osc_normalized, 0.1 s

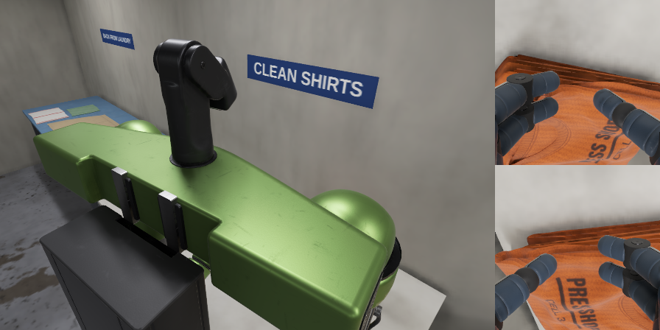R 642 -181 172, 26 17 -95, -96 15 -24, 32, tips 0 -25 145, 12 24 146, -12 24 146. L 556 219 172, 27 -14 -95, 94 24 23, 26, tips 0 21 144, 12 -22 145, -12 -22 146. Base. Camera -230 -293 1017, 70 51 -50, 59 -81 -1

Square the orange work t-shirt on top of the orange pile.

[-0.063, 0.022, -0.003, -0.024, -0.053, 0.017, 0.47, 0.000, 0.000, 0.000, 0.000, 0.000, 0.000, 0.000, 0.000, 0.000, -0.025, -0.027, -0.004, 0.028, -0.038, -0.018, 0.49, 0.000, 0.018, 0.003, 0.000, -0.008, 0.001, 0.000, -0.015, 0.001, 0.000, 0.000, 0.000]
